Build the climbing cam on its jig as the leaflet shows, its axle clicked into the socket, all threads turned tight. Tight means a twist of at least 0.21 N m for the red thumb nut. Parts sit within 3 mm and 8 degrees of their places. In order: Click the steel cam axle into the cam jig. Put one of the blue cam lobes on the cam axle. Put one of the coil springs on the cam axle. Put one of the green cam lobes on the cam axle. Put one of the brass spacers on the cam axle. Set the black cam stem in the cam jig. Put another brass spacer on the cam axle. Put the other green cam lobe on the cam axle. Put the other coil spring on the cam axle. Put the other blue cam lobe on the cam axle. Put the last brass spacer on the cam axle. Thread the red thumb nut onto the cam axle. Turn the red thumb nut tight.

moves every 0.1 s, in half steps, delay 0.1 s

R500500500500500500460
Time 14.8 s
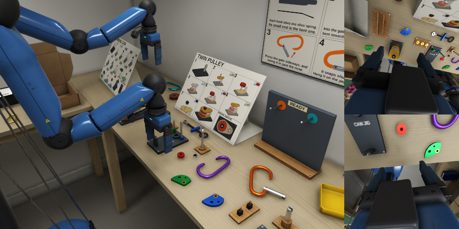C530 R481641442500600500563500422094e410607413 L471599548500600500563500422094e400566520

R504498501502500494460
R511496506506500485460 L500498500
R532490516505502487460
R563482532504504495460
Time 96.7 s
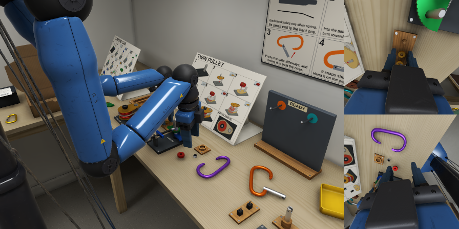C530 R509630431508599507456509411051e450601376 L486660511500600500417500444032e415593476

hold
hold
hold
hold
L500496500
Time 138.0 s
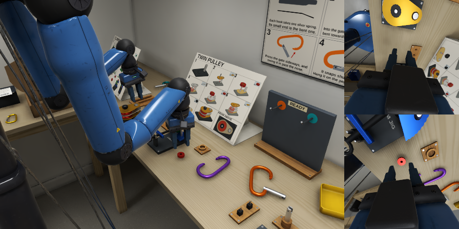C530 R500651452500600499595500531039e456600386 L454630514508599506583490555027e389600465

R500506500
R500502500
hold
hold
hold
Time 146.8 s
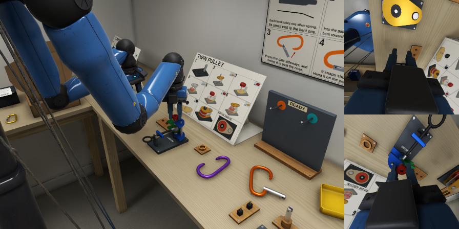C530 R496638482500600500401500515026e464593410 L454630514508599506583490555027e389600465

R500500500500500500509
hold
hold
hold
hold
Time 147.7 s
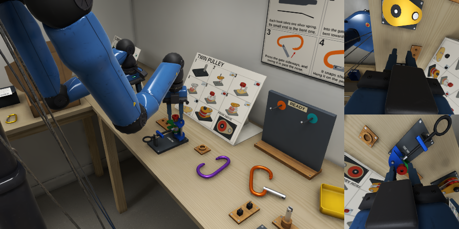C530 R496638482500600500401500487035e464593410 L454630514508599506583490555027e389600465

R500500500500384500500
R500500500500384500500
R500500500500384500500
R500500500500384500500
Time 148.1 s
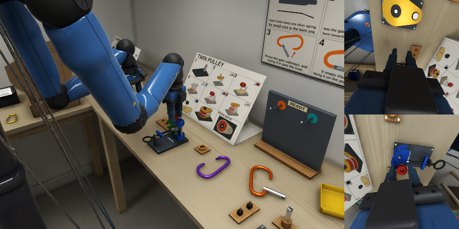C530 R496638482500600500438500422035e464593410 L454630514508599506583490555027e389600465

R500498500500382500500
R500498500500382500500
R500500500500384500500
R501500498500384500500
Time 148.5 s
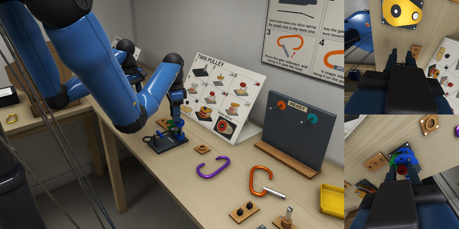C530 R496638482500600500533500406035e464593410 L454630514508599506583490555027e389600465

R501500498500384500500
R498500499500384500500
R498500499500384500500
R500498500501384498500
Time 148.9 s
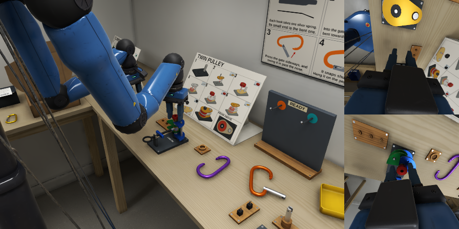C530 R496638482500600500594500466035e464593410 L454630514508599506583490555027e389600465

R500498500501384498500
R500500500500382500500
R500500500500384500500
R500500500500384500500
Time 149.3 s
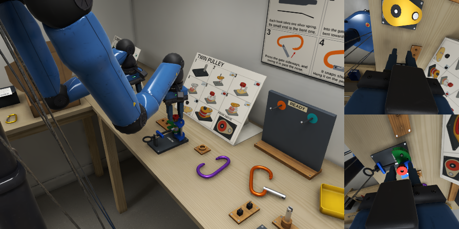C530 R496638482500600500586500552035e464593410 L454630514508599506583490555027e389600465

R500500500501384498500
R500500500501384498500
R498498499500382500500
R498498499500382500500
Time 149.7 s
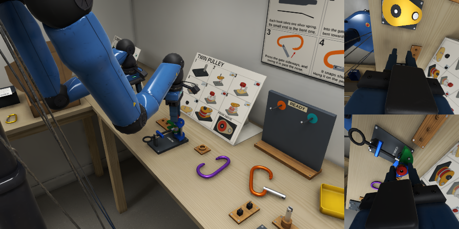C530 R496638482500600500514500599035e464593410 L454630514508599506583490555027e389600465

R500500500501396498465
R500500500501438498500
R500500500500480500500
hold
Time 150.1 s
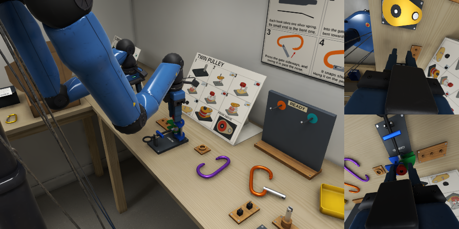C530 R496638482500600500455500590035e464593410 L454630514508599506583490555027e389600465

hold
hold
R500498500500512500500
R500498500500554500500
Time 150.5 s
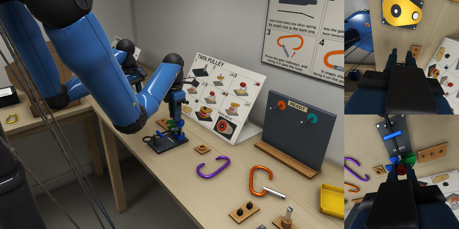C530 R496638482500600500455500589026e464593410 L454630514508599506583490555027e389600465

R500500500500596500500
R500500500500614500500
R500500500500616500500
R500500500499616502500
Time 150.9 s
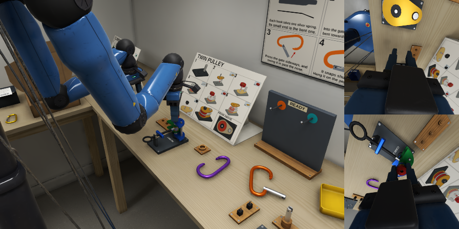C530 R496638482500600500525500597026e464593410 L454630514508599506583490555027e389600465

R500500500499616502500
R500500500500616500500
R500500500500616500500
R500500500500618500500
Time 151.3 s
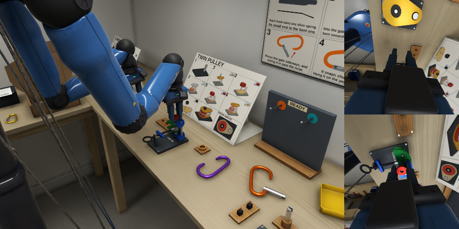C530 R496638482500600500591500542026e464593410 L454630514508599506583490555027e389600465

R498500499502618501500
R498500499502616501500
R498500499501616503500
R498500499499616502500
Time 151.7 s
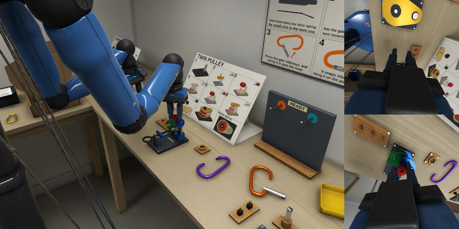C530 R496638482501600500590500456026e464593410 L454630514508599506583490555027e389600465

R498500499499616502500
R498500499502618501500
R498500499502618501500
R498500499501616503500
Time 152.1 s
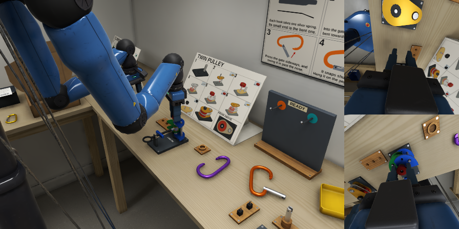C530 R496638482501600500522499402026e464593410 L454630514508599506583490555027e389600465

R497500501502616501500
R497500501502616501500
R497500501502616501500
R497500501502618501500
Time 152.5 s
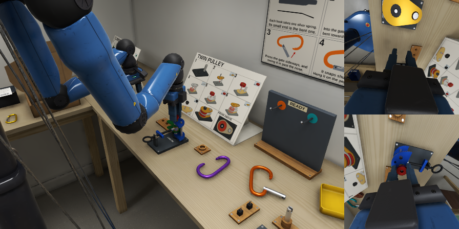C530 R496638482500600499438500421026e464593410 L454630514508599506583490555027e389600465

R497500501502618501500
R499500502502616501500
R499500502500604500500
R499500502500562500500
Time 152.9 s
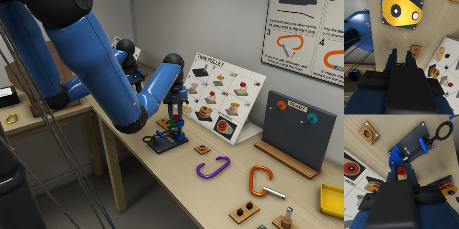C530 R496638482500600500401500488026e464593410 L454630514508599506583490555027e389600465

hold
hold
R499500502500500500510
R499500502500502500508
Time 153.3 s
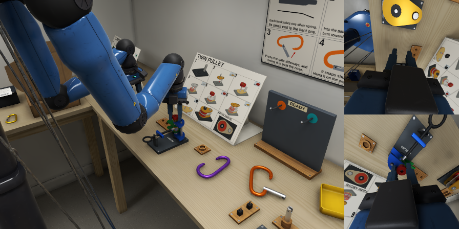C530 R496638482500600499401500515026e464593410 L454630514508599506583490555027e389600465

hold
hold
R500498500500498500500
R500498500500470500500
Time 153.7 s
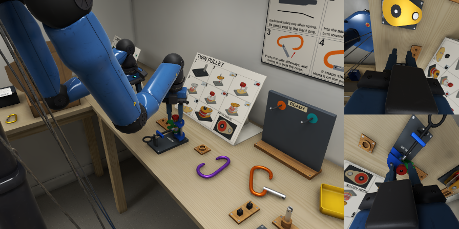C530 R496639482500600500401500516034e464593410 L454630514508599506583490555027e389600465

R501500498500424500500
R501500498501396498500
R498500499502390501500
R498500499500390500500
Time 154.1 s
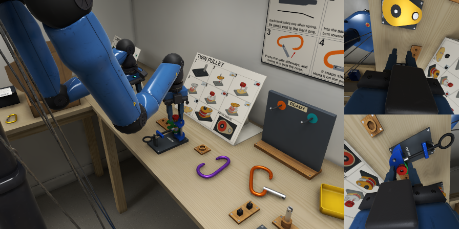C530 R496638482500600500409500458034e464593410 L454630514508599506583490555027e389600465

R500498500500388500500
R500498500500388500500
R500500500500390500500
R500500500500388500500
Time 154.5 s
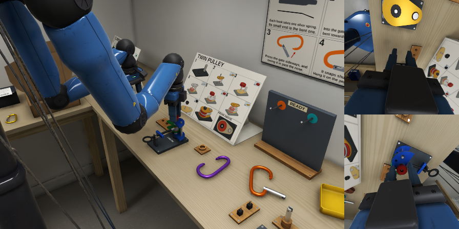C530 R496638482500600500471500404034e464593410 L454630514508599506583490555027e389600465

R500500500500388500500
R500500500500390500500
R500500500501388498500
R500498500501388498500
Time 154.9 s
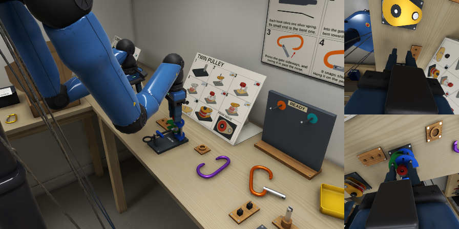C530 R496639482500600500553500415034e464593410 L454630514508599506583490555027e389600465

R498498499500390500500
R500500500500390500500
R501500498500388500500
R501500498500388500500
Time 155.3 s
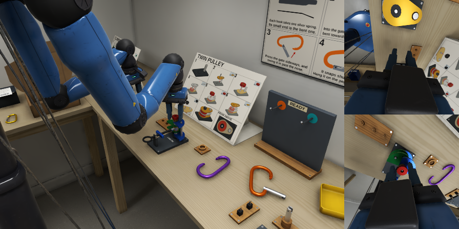C530 R496639482500600500599500484034e464593410 L454630514508599506583490555027e389600465

R500500500500388500500
R500500500501388498500
R500498500501388498500
R498498499501390498500
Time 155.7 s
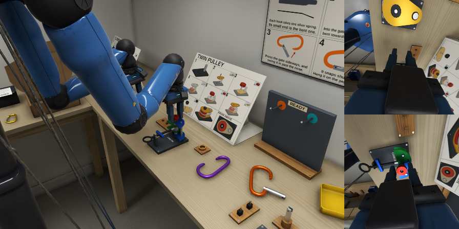C530 R496639482500600500577500564034e464593410 L454630514508599506583490555027e389600465

R500500500500390500500
R500500500498388499500
R500498500501388498465
R500500500500418500500
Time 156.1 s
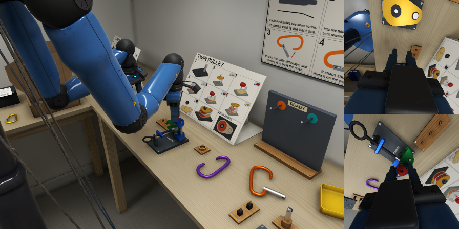C530 R496638482500600500513500599034e464593410 L454630514508599506583490555027e389600465

R500500500500464500500
hold
hold
hold
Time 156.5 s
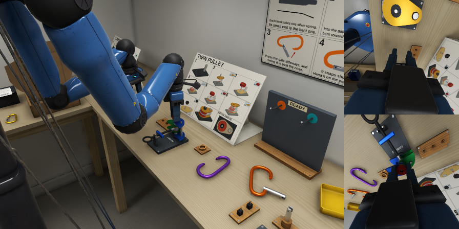C530 R496638482500600500476500597025e464593410 L454630514508599506583490555027e389600465

hold
R498500499500530500500
R498500499500576500500
R500500500500602500500
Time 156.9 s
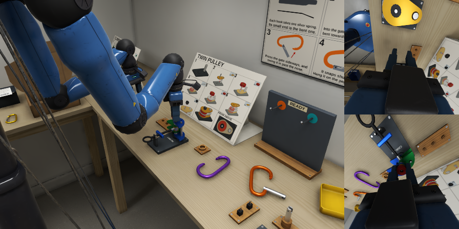C530 R496638482500600500485500599025e464593410 L454630514508599506583490555027e389600465

R500500500500610500500
R498500499500612500500
R498500499500612500500
R500500500499610502500
